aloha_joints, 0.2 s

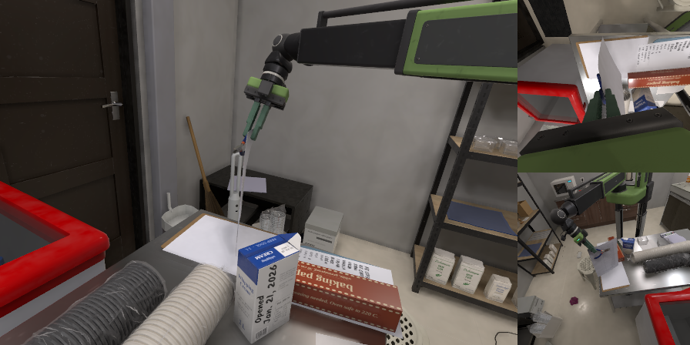R joints -13 250 28 -99 48, 733 280 1095, -26 41 -88, -57 -80 -20, 11. Torso joints 819. Camera 29 512 1263, 88 -33 -35, -32 -94 8
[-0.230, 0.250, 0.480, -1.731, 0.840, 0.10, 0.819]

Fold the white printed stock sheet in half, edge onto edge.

[-0.228, 0.250, 0.484, -1.732, 0.839, 0.00, 0.819]
